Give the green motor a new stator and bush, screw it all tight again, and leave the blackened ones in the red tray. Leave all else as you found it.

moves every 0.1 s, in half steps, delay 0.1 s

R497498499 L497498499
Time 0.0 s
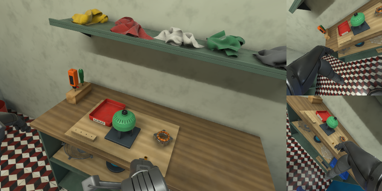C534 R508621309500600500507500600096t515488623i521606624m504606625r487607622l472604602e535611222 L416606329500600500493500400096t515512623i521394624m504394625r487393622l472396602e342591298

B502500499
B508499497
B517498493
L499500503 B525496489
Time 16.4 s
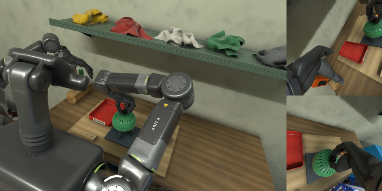C534 R492632408500600499588501547019t516530624i524564625m506565624r490540562l479540556e536566357 L428614446500600500417500445096t515512623i521394624m504394625r487393622l472396602e347603405

Ri498490497r500500497l500500498
Rl500500498
Rr500501497l500501498
hold
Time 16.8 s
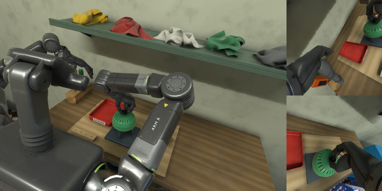C534 R492632408500600500588501547019t516530624i523564625m507564624r490540559l479540554e536566357 L429614446500600500417500445096t515512623i521394624m504394625r487393622l472396602e347603405

R502498498502494500500t502522492i499491497m499491496l500501498
R502498498502458500500t502520494i499492498m499492497r499501499
R502498498500416500500t501518494i499493498m500493497l500501499e565510460
R503498495500390500500t501517495m500494498r499501499
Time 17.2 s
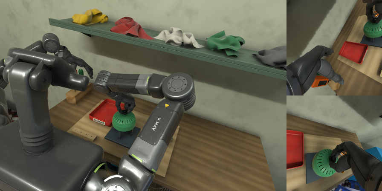C534 R492632408500600500582500557019t516530624i523564625m506564624r490541557l478541551e539567355 L428614446500600500417500445096t515512623i521394624m504394625r487393622l472396602e347603405

R503498495500384500500t501516495i499494498r500501499e593536438
R501498496500386502500t501515495m500495498r500501499
R502498498500390502500t500516495
R502498498502396502500t500518494i499491497m500493497e560554455
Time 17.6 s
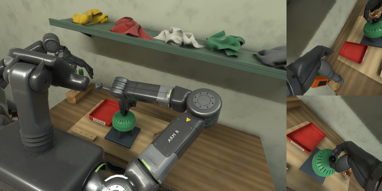C534 R492632407500600499518501598020t516530624i523565625m506565624r490543556l478542551e556573344 L429614446500600500417500445096t515512623i521394624m504394625r487393622l472396602e347603405

R502498498502404502500t501522493i499489497m500491497
R502498498502410502500t501523492
R502498498500412502500t501524492i499488497m500490497
R502498498500412500500t500523492
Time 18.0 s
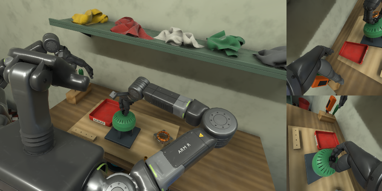C534 R493632407500600500450500587019t516530624i523565625m506565624r490543556l478542551e566584337 L429614446500600500417500445096t515512623i521394624m504394625r487393622l472396602e346603404

R502498498500406500500t500520493i499490497m499491496
R502500498500400500500t500516495i499492498m499492497
R502500498500394500500t500512497i499494498m500494498
R502500498502388500500t499511497m500495498
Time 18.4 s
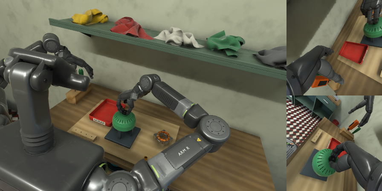C534 R493632407500600499407501538019t516530624i524565625m506565625r490543556l478542551e566595343 L429614446500600500417500445096t515512623i521394624m504394625r487393622l472396602e346603405

R502500498502386500500t499510497e438522576
R502500500500384500500i499495499
R502498500500418500500t500506498i499497499m500497499
R502498498500504500500t500501500i500499500m500499500e502494498
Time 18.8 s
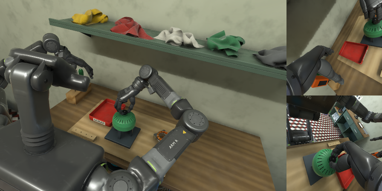C534 R493632408500600500409500459020t515529624i524565625m506565625r490543556l478542551e554601358 L429614446500600500417500445096t515512623i521394624m504394625r487393622l472396602e346603405

R501500496502578498500t500499500i500501500m500501500e553488448
R503498493502610498500t500499500i500502500m500502500
R501498496500616500500t500498500i500502500m500502500e562476424
R500500498500614500500t500497500i500503500m500502500
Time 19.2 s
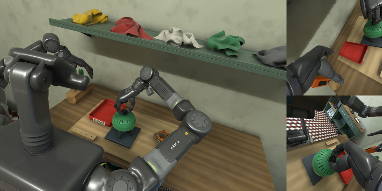C534 R493632407501600500400501490023t515528624i524566625m506567625r490543556l478542551e560600352 L429614446500600500417500445096t515512623i521394624m504394625r487393622l472396602e346603404

R498498500502610500500t500498500i500501500e535446434
R498496498502602502500t500498500r500500501l500500501
R497496496502592502500i500501500r500500503l501498503e501434465
R499498496502588502500r500499503l500499503
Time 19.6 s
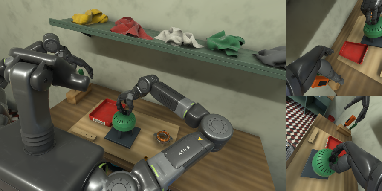C534 R493632407501600499423501563028t515525624i524568625m506569625r490543556l478542551e567590339 L429614446500600500417500445096t515512623i521394624m504394625r487393622l472396602e346603404

R500498498500590500500r500498506l501498505
R498496498500590500500r500499504l500499503
R498498500500598500500r500500504l500500503e456456536
R498498500500606500500r500500502l500500502
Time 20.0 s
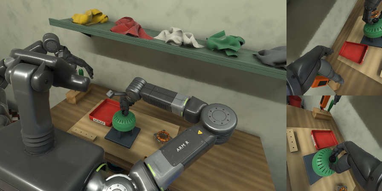C534 R493633407500600499476501597029t515525624i524569625m506569625r490541562l478539556e563577338 L429614446500600500417500445096t515512623i521394624m504394625r487393622l472396602e347603405

R498498500500612500500r500500502
R500498500500616500500t500501500i500499500m500498500r500499502l501499502e407452562
R502498500500618500500t500504500i500496500m500495500r500499502
R502498500500608498500
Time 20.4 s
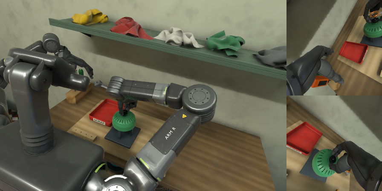C534 R492632408499600500560500580028t515525624i524568625m506568625r490540565l479539559e543567352 L429614446500600500417500445096t515512623i521394624m504394625r487393622l472396602e347603405

R500498498500532498500t500501500i500499500m501500500
R501498496498446500500t501507498i499498499m500497498r500500499l500501499e542510475
R503498493498398502500t502516496i499493498m500492497r500500497l501500498
R502498491500386500500t501517495i499493498m499491497l501500497e592536440
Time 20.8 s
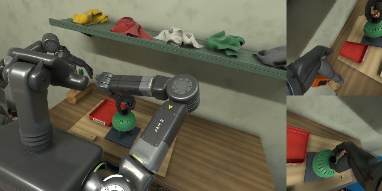C534 R492632408500600500570500571023t515528624i524565625m506566625r490540566l479539559e543567352 L428614446500600500417500445096t515512623i521394624m504394625r487393622l472396602e347603405

R503498493500386500500t499518494i499493498m500491496r500500497l501500497e587546439
R501498496500392500500t498520493i499491497m500489496r500500497
R504498497500398502500r500500497l500500498
R504498497500404502500t498520493i499490497m499487495r500500497l500500498
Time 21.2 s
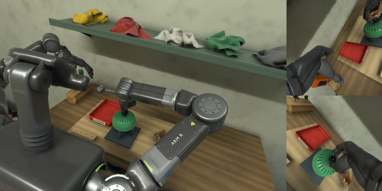C534 R492632407501600500499500600018t518531623i523563624m506565624r490540562l479539556e560575341 L429614446500600500417500445096t515512623i521394624m504394625r487393622l472396602e346603405

R504498497500408502500l500501498
R504498499500410502500t497520493r500501497l500501498
R504498499500412502500t497519494i499492498m500488496l500501498
R504498499498408502500t496517494i499493498m500490496
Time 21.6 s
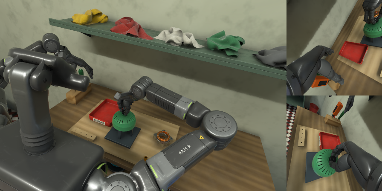C534 R492632407501600500437501578017t517531623i524563624m506565625r490540559l479540553e567587337 L428614446500600500417500445096t515512623i521394624m504394625r487393622l472396602e346603405

R504498499498400500500t496515495i499494498r500501499l500501499
R504500499498394502500t496511497i499495499m500493498l500501499
R504500499498388502500t496510497i499496499r499501499l500501499e451534571
R502498502498384502500t495509497r499501499
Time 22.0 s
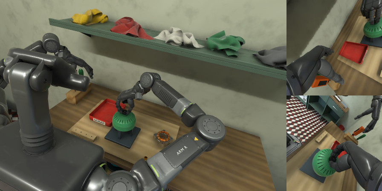C534 R493632407501600500402501520018t517531624i524563624m506565625r490541557l478541551e564598346 L429614446500600500417500445096t515512623i521394624m504394625r487393622l472396602e346603405

R502498502500384500500t496508498i499496499m500494498r500501499e422508579
R502500500498416502500t497505499i500498500m500496499
R500500498498502500500t500501500i500499500m500499500r500500501
R500500498500578500500t500499500i500501500m500501500e551498453
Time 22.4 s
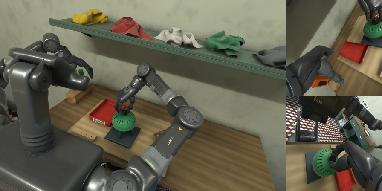C534 R493632407500600500415500448020t516530624i524563625m506566625r490542556l478542551e552600359 L428614446500600500417500445096t515512623i521394624m504394625r487393622l472396602e346603405

R502498498500612500500i500502500m500501500r500499500
R502498498500616502500t500499500i500502500m500502500e563476422
R498498498500614502500t500497500i500502500m500501500
R498496498500610502500m500501499e533442434
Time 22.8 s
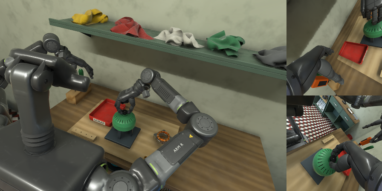C534 R493633407502600500401502511023t516529624i524566625m506569626r490541556l478542551e563598348 L429614446500600500417500445096t515512623i521394624m504394625r487393622l472396602e347603405

R498498498501602504500i499501499
R497496496502592502500t500499500i499501500r500500503l500500502
R497496496500590502500t500498500r500499503l500499503e490440482
R500496498500590502500i500501500r500499507l501498506
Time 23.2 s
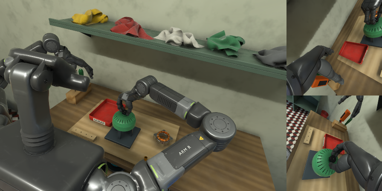C534 R493633407501600500433501575027t516526624i524568625m506570625r490541557l478542551e567586337 L429614446500600500417500445096t515512623i521394624m504394625r487393622l472396602e346603405

R498498498500592500500i500501500l500499503
R498500500500598500500
R498498500500606500500r500500502l500500502
R500498500500612500500m500499500r500500502
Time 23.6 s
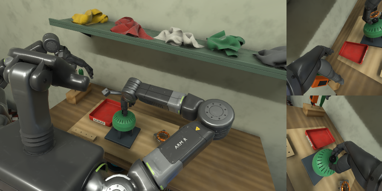C534 R492633407500600499493501600029t515525624i523569625m506570625r490540564l478540556e560575340 L429614446500600500417500445096t515512623i521394624m504394625r487393622l472396602e346603405

R500496500500616500500t500501500i500499500m500498500r500500502l501499503
R500496500500616500500t500504500i500496500m500496500l501499502e402464561
R502498500500612498500m500496500
R502498498500574498500t499501500i500499500m500499500
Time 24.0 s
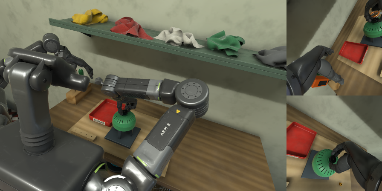C534 R492632408499600500575500567025t516527624i523567625m506567625r490540566l479539559e539565354 L428614446500600500417500445096t515512623i521394624m504394625r487393622l472396602e347603405

R502498498500532500500t500505499i500499500m500498499r500500499
Rt502515496i499495498m500493497r500500497l500500498
R501498496l501500497
Rt501511497i500497499m500496499r500500497
